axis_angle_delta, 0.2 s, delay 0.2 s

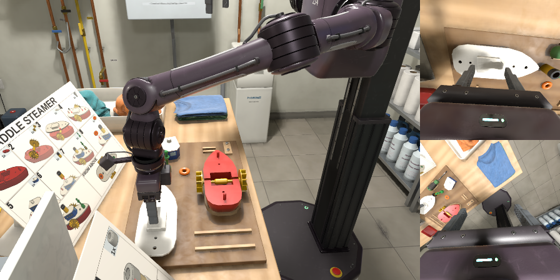R 396 -151 437, 0 0 -100, -53 -85 0, 110. L 593 394 80, 0 0 -100, 0 -100 0, 68. Base. Camera 498 950 615, -6 -84 -53, -100 7 0

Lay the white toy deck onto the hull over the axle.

right position: 0.0 0.0 0.0
left position: 0.0 0.0 -1.0; gripper: 9.6
base: 0.0 0.0 0.0
